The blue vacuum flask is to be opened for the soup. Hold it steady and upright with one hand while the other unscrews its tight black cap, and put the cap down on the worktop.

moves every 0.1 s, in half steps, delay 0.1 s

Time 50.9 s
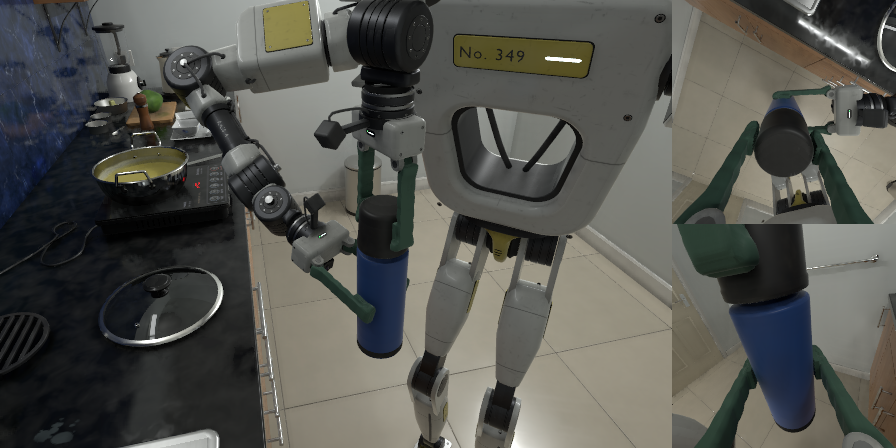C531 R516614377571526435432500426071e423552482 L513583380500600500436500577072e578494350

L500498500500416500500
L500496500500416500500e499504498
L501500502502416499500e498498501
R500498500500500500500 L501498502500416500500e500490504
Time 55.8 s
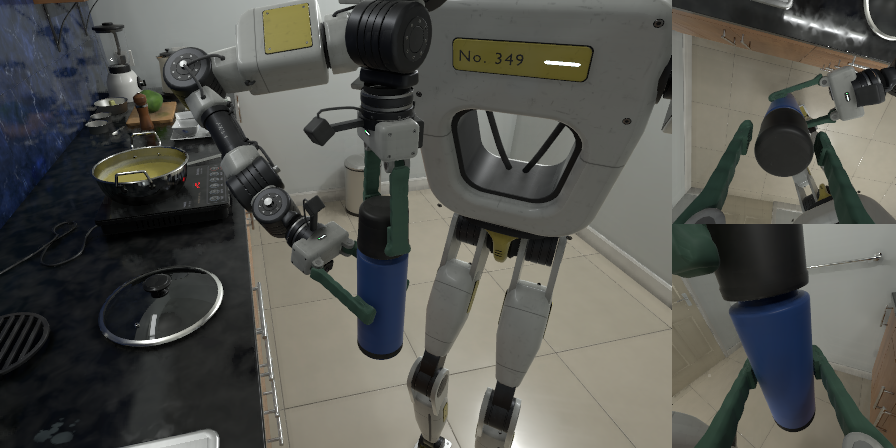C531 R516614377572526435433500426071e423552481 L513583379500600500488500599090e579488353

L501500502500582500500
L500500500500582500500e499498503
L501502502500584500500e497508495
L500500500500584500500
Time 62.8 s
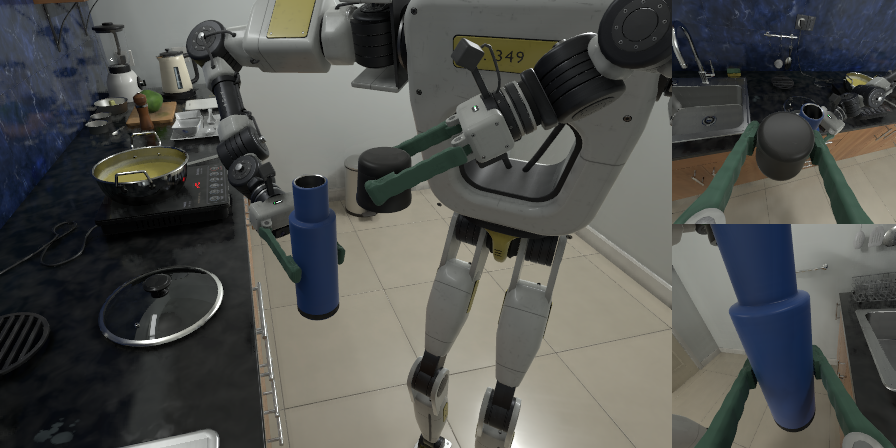C531 R484608399551526418415500447071e430542526 L509563380414550510511500599070e626524316

R415470559500522500500 L485518501
R417472562500522500500 L469538500
R418478564500522500500e562480588 L450560498
R419482566500522500500e564486578 L437574497e460574508
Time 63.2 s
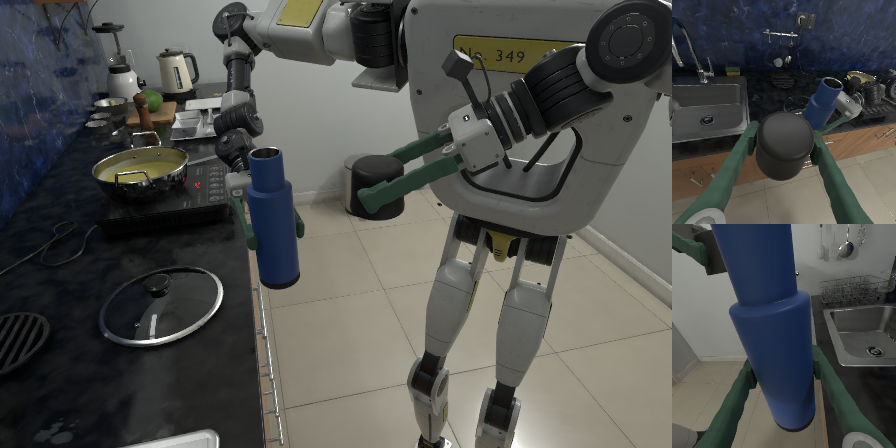C531 R465602412536526411407500462071e442536547 L505568380414550510512500599070e620533316

R420488570498522501500e563484567 L430582498e458580514
R422492573498522501500e560482560 L431584500e460582519
R426496576500522500500e558484552 L431584500e464578522
R426500578500522500500e554486543 L430582498
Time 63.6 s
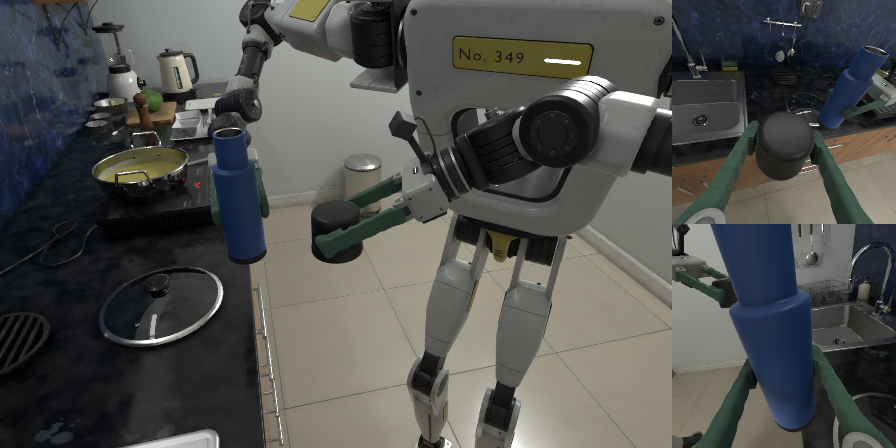C531 R447600428521526406402500479071e456532561 L489587379414551510512500599070e611549320

R430506580500522500500e551488537 L430582498
R433512581500522500500e546492531 L430584498
R436518584500524500500e544498527 L430584498
R440522587500524500500e543504526 L430582498
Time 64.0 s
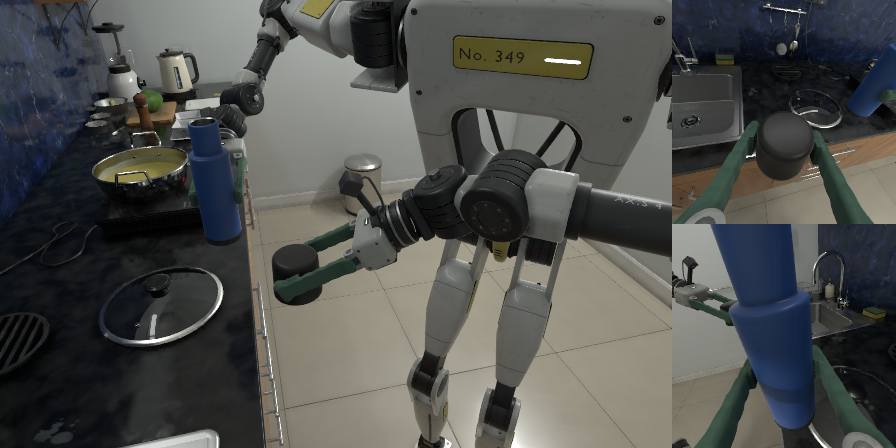C531 R431602445505526404400500495071e466530569 L473605379414550510512500599070e602562327

R447528588500522500500e540508523 L430582498
R449532587500522500500e536510520 L430582498
R451538588500522500500e533518517 L428580497
R455542586500522500500e532524516 L424576499
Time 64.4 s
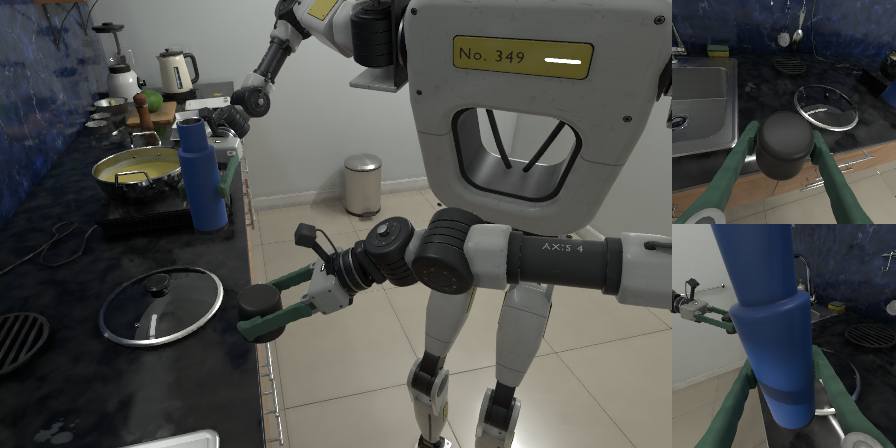C531 R419609465488526404401500513071e474533574 L458624378414550510512500599070e591572337

R459548580500522500500e528532513 L421566498
R462554574502522499500e524538508 L421560498
R472556553500518500500e518542505 L433554499
R484558532501516502500e517550503 L451554499
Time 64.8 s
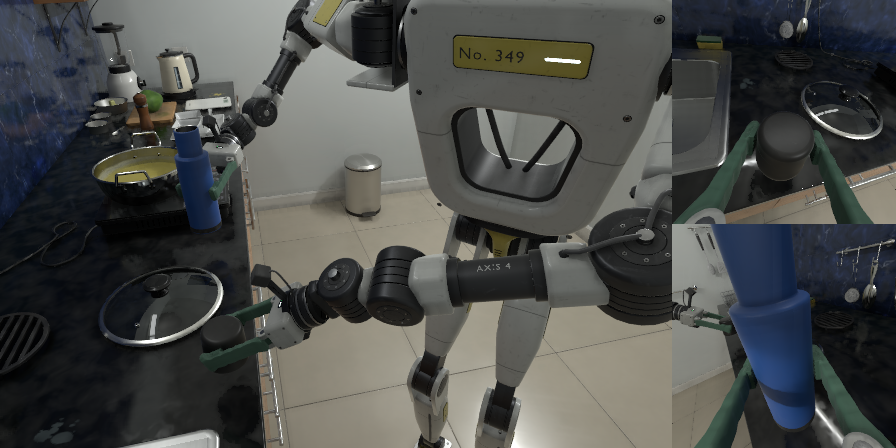C531 R410618480475525407404500526071e478539575 L442637378414550511512500599070e580576348

R491550513503512501500e529558504 L472544498
R498542505e535562503 L493542499
R503528501e530548501 L501530497
R504514498e513526500 L499514498
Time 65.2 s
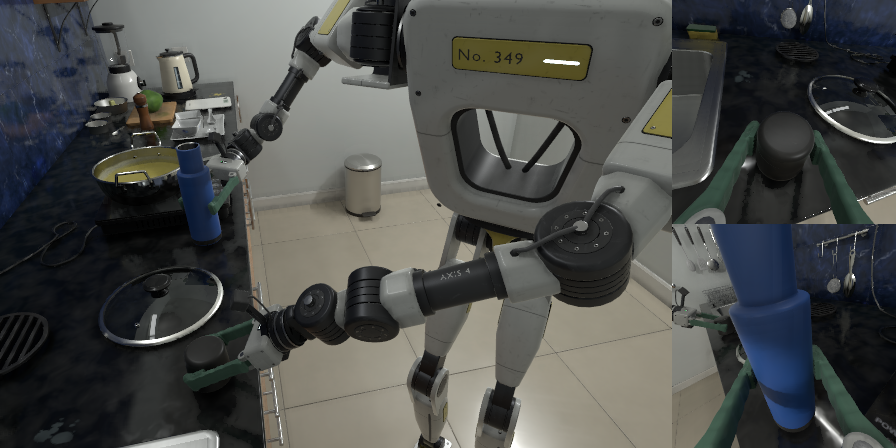C531 R408631484467525409406500534071e486555576 L435648377414550510512500599070e573581360

R502508499e506514499 L501512502
Re500502500
hold
hold
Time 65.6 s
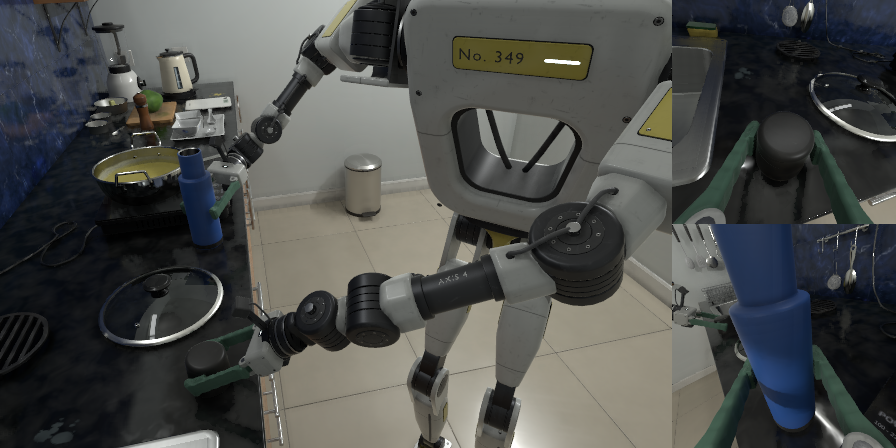C531 R408632484467526409406500534071e487556576 L435650377414550510511500599070e572581362

hold
hold
R500500500500500500538 L500502500500500500523
hold
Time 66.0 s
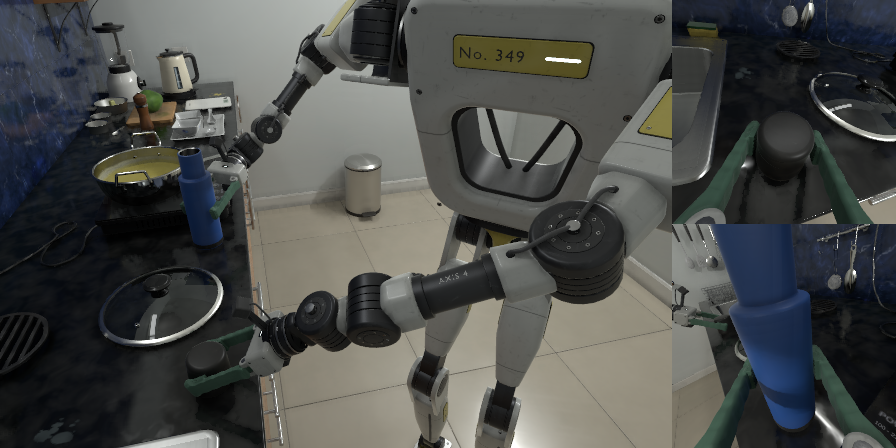C531 R408632484467526409406500534071e487556576 L435650377414550510511500599070e572581362

hold
hold
R500500500 L499498498
hold
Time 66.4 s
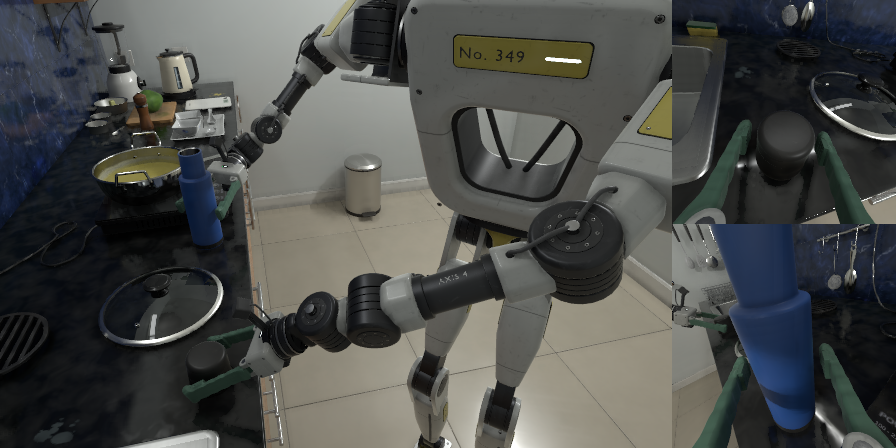C531 R408632484467526409406500534108e487556576 L436650377414550510511500599094e572581362

R503498507 L505494497
R510492524 L517482498
R517484545 L531468496
R528476567 L546452493
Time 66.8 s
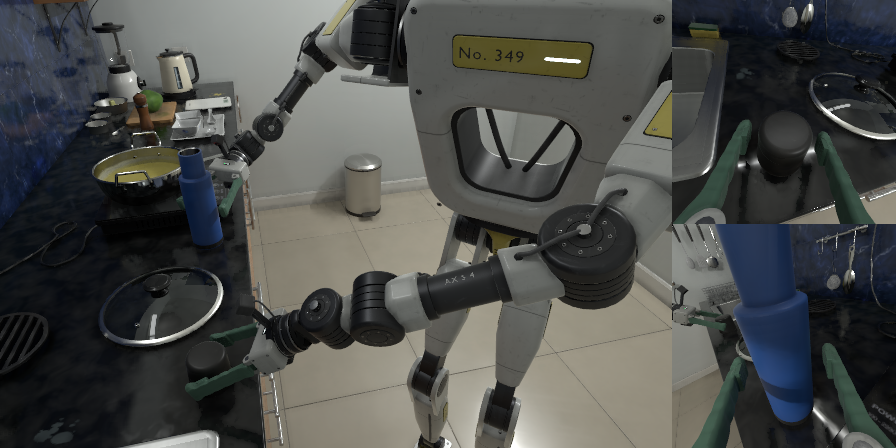C531 R410631489467526409406500534109e489553578 L439647377414550510511500599094e576580356

R533470582 L554440492
R535464590 L556428493
R533462586 L555424494
R527466569 L552422493
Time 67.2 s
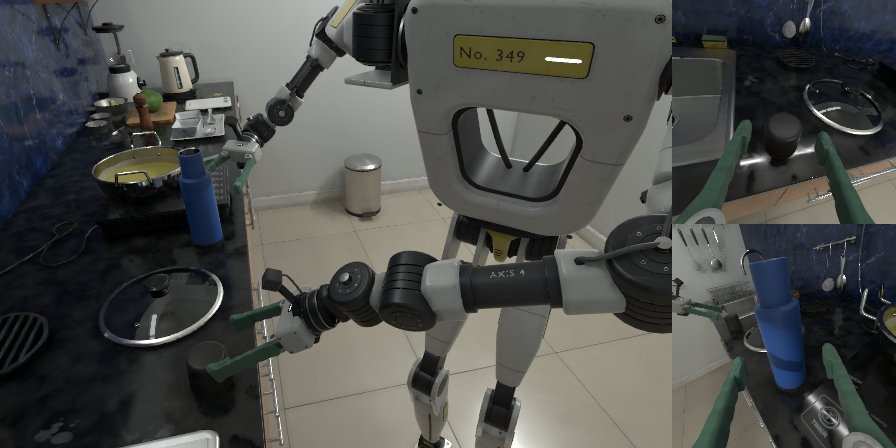C531 R416624506467527410406500535109e497545581 L450634376414550509511500599094e585576344

R518476547 L548426493
R508490521 L538440495
R500498504 L523458498
L508480498
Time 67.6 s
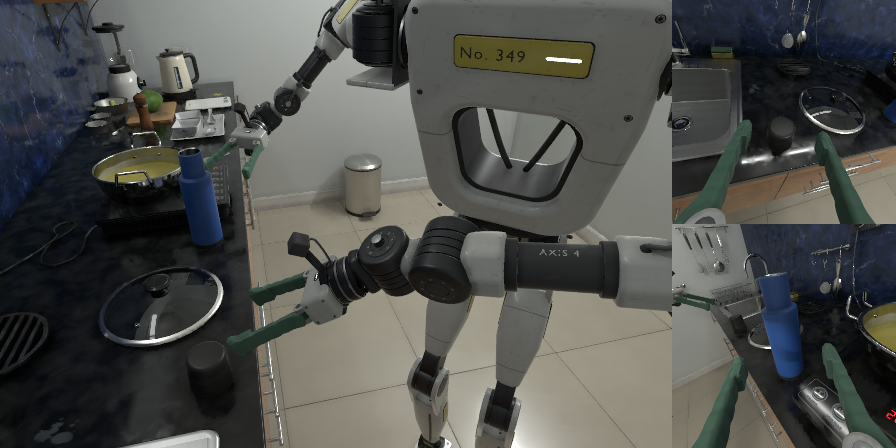C531 R419620515467526409406500534109e503540583 L460618375414550510511500599094e595568333

L502494499
hold
R500500500
hold
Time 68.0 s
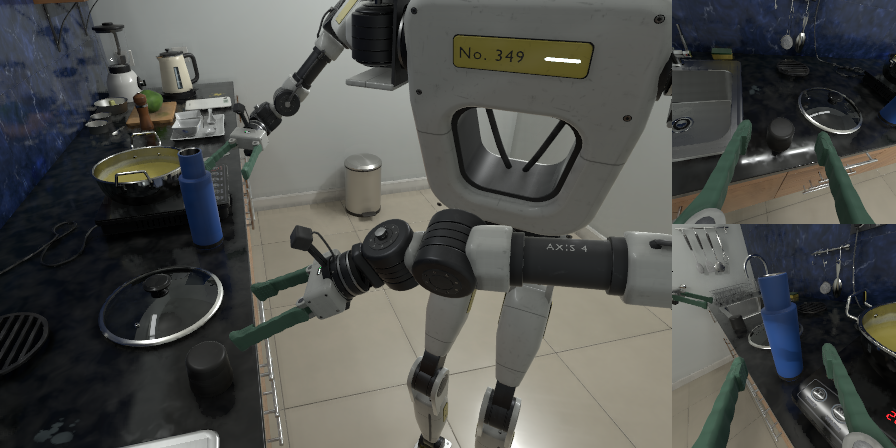C531 R419620515467526409406500534109e503540583 L460618374414550510511500599094e596567332

hold
hold
hold
hold
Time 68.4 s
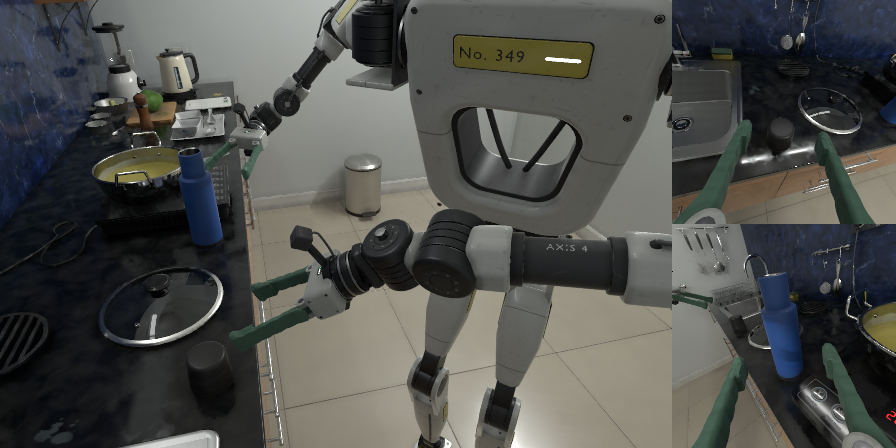C531 R419620515467526409406500534109e503540583 L460618374414550510511500599094e596567332

hold
hold
hold
hold
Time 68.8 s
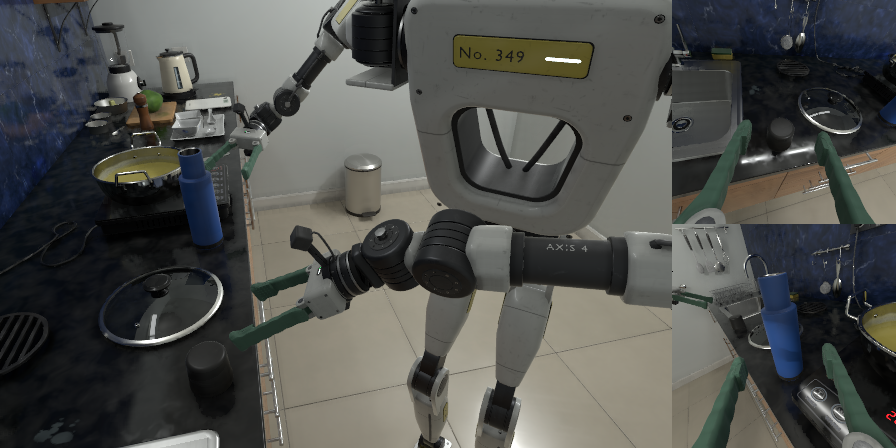C531 R419620515467526409406500534109e503540583 L460618374414550510511500599094e596567332

done
